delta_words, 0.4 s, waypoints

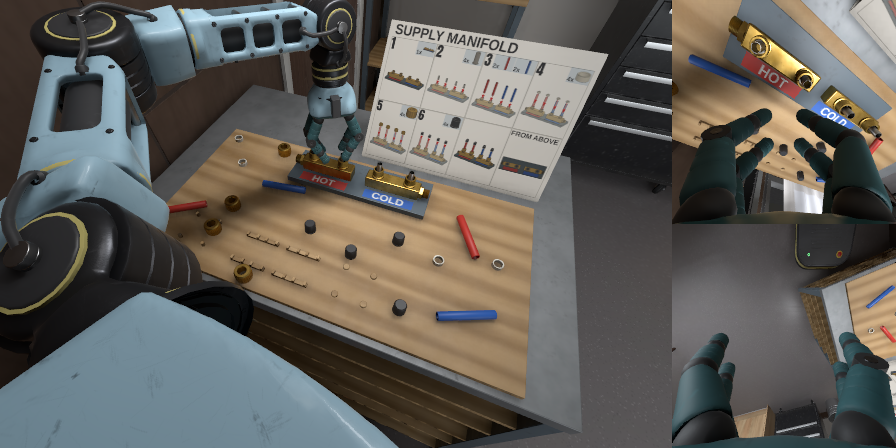R 503 201 -12, 0 100 0, -72 0 69, 112, tips 19 -66 131, 19 66 131, -19 66 131, -19 -66 131. L -5 424 501, 3 99 -15, 98 0 20, 24, tips 19 20 131, 19 -20 132, -19 -20 131, -19 19 131. Base. Head 44 53. Camera 561, 0 80 60, 100 0 0

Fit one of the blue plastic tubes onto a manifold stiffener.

R right 0 tipaway 0t500500500i500500500m500500500r500500500 L left 56 down 28 away 8 tipaway 4 ccw 30 tipleft 2 open 1t500500500i500500500m500501499r500500499 B500500500
